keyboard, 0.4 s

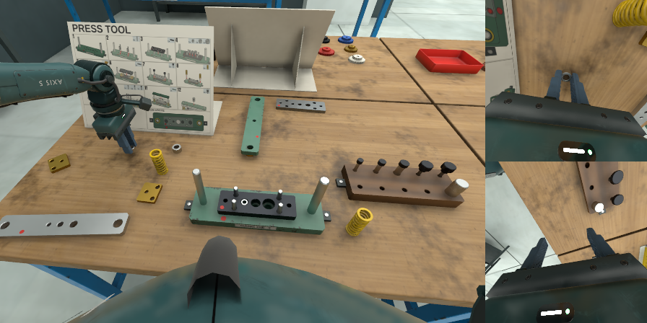R 477 284 204, 1 100 0, 24 0 97, 76. L -320 448 462, 0 100 0, -9 0 -100, 18. Base. Head -5 48. Camera 1326, 0 74 67, 100 0 0

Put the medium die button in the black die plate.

L> d19 r60 s10 x18
